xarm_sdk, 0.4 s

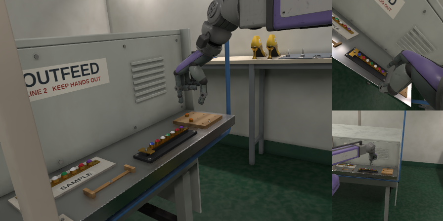R 616 -274 128, -4 0 -100, 100 -1 -4, 28, tips 15 15 122, 15 80 123, 7 36 86, -9 32 78, -18 32 70. Base. Camera 245 286 294, 61 -74 -28, -79 -61 -9
arm.set_servo_cartesian([616.1, -273.9, 128.0, -177.5, 0.2, 89.3])
arm.set_gripper_position(254)
arm.move_thumb(15.0, 15.4, 121.7)
arm.move_index(15.2, 80.1, 123.1)
arm.move_middle(6.5, 36.4, 86.4)
arm.move_ring(-9.0, 31.7, 78.2)
arm.move_little(-18.2, 32.3, 70.0)
base.move(0.0, 0.0, 0.0)

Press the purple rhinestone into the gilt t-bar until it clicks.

arm.set_servo_cartesian([612.1, -271.5, 132.6, -177.4, 0.1, 89.3])
arm.set_gripper_position(326)
arm.move_thumb(15.0, 10.5, 122.6)
arm.move_index(15.2, 84.9, 123.0)
arm.move_middle(6.5, 36.3, 86.1)
arm.move_ring(-9.1, 31.7, 77.6)
arm.move_little(-17.8, 32.5, 70.4)
